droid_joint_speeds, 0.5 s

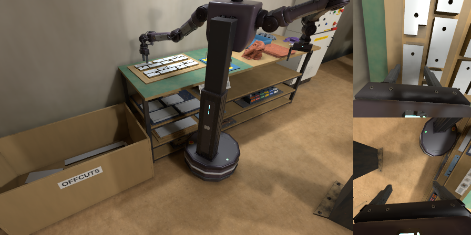R joints 14 119 -30 131 -62 13 123, 301 -411 1093, 0 0 -100, 0 100 0, 110. L joints 4 48 91 34 31 -81 37, 47 805 901, 0 0 -100, -37 -93 0, 63. Torso joints 866. Base. Camera -1300 -498 1635, 65 46 -61, 57 -82 0

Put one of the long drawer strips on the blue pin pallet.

[0.00, 0.00, 0.00, 0.00, 0.00, 0.00, 0.00, 0.00, -0.03, 0.10, 0.09, -0.19, -0.09, 0.10, 0.04, 0.42, 0.000, 0.000, 0.000, 0.000]
